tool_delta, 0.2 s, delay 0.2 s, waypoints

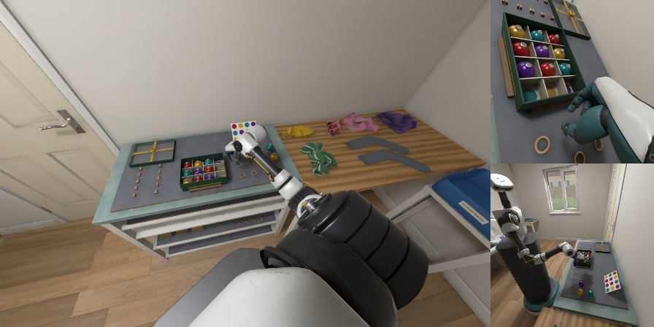R -58 615 550, 0 100 0, -84 0 54, 7, tips 15 31 124, 15 63 126, 6 43 71, -10 40 65, -21 39 57. Base. Head -42 49. Camera 717, 0 75 66, 100 0 0

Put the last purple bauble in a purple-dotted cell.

R375427504500500466500t500499500i500500500m500501504r500500501l501500501 B501500500 E501499
